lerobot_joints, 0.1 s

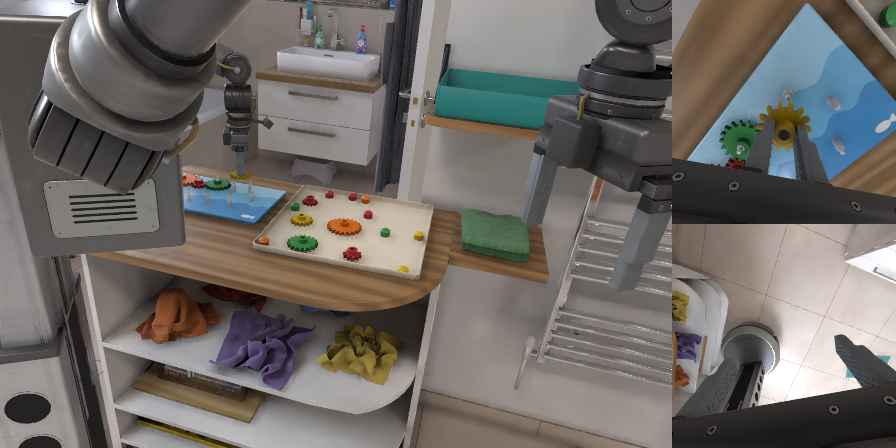R joints -30 137 33 101 -74 37 132, 476 -436 414, 0 0 -100, 0 -100 0, 110. L joints 73 93 -97 102 -66 -4 -87, 290 629 90, 0 0 -100, -9 -100 0, 22. Torso joints 793. Base. Camera 140 -755 619, 28 85 -45, 96 -28 6
{"right_j1.pos": -30.0, "right_j2.pos": 137.1, "right_j3.pos": 33.3, "right_j4.pos": 101.0, "right_j5.pos": -74.4, "right_j6.pos": 37.2, "right_j7.pos": 132.1, "right_grip.pos": 100, "left_j1.pos": 72.9, "left_j2.pos": 93.5, "left_j3.pos": -97.1, "left_j4.pos": 102.1, "left_j5.pos": -66.1, "left_j6.pos": -3.8, "left_j7.pos": -87.2, "left_grip.pos": 20, "t1.pos": 792.6, "forward.pos": 0.0, "left.pos": 0.0, "turn_left.pos": 0.0}

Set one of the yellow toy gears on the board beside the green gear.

{"right_j1.pos": -30.2, "right_j2.pos": 137.2, "right_j3.pos": 33.3, "right_j4.pos": 100.8, "right_j5.pos": -74.3, "right_j6.pos": 37.2, "right_j7.pos": 132.0, "right_grip.pos": 100, "left_j1.pos": 71.0, "left_j2.pos": 95.0, "left_j3.pos": -98.7, "left_j4.pos": 101.8, "left_j5.pos": -62.6, "left_j6.pos": -3.6, "left_j7.pos": -89.3, "left_grip.pos": 11, "t1.pos": 792.6, "forward.pos": 0.0, "left.pos": 0.0, "turn_left.pos": 0.0}
